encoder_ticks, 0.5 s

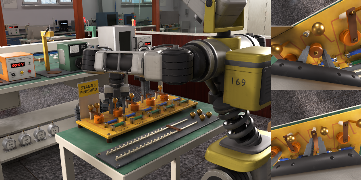R joints 78 22 -77 66 77 -94 43, 551 -131 87, 0 0 -100, 1 -100 0, 15. L joints 90 18 -105 74 -86 76 -162, 515 79 50, 0 0 -100, -60 -80 0, 42. Torso joints 389. Base. Camera -460 820 483, 73 -63 -27, -66 -75 -3
2938,2293,1177,2804,2919,979,2533,15,3070,2256,856,2889,1070,2909,208,42,389,0,0,2048

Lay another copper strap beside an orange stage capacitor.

2929,2292,1174,2802,2913,988,2534,0,3069,2257,856,2890,1070,2909,194,34,389,0,0,2048
